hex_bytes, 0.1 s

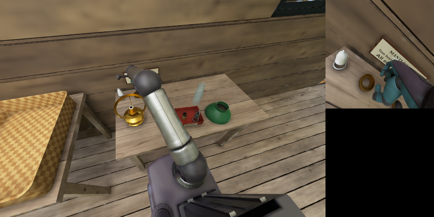R -227 604 704, 3 100 -1, -26 2 96, 14, tips 18 26 106, 17 68 108, 7 43 74, -10 40 66, -22 39 59. Base. Head -17 52. Camera 729, 0 79 62, 100 0 0

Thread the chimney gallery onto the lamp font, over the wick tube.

7FC8228C97FE8037E2D94800800800800800800800800800800800800800800800800800800800800
